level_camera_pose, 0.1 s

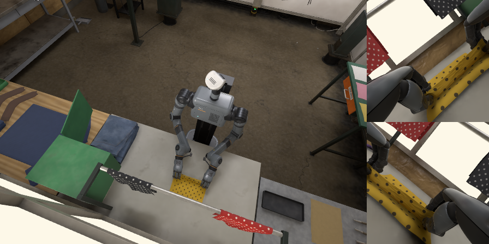R 31 1438 363, -8 85 -53, -14 -53 -84, 0, tips 17 39 122, 24 55 125, 6 56 124, -14 58 122. L 220 1440 306, -24 85 -46, 37 52 76, 0, tips 17 -40 122, 24 -56 125, 6 -57 125, -14 -58 121. Base. Camera 2290, 4 86 51, 100 -5 0
R508859341492585447486447416000t500500500i500500500m500500500r500500500 L555860326476585454537552576000t500500500i500500500m500500500r500500500 B500500500

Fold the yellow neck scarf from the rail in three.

R508859341492585447486447416033t500481502i502518499m500516500r499511500 L555860326476585454537552577035t500521502i502482499m500484499r499491499
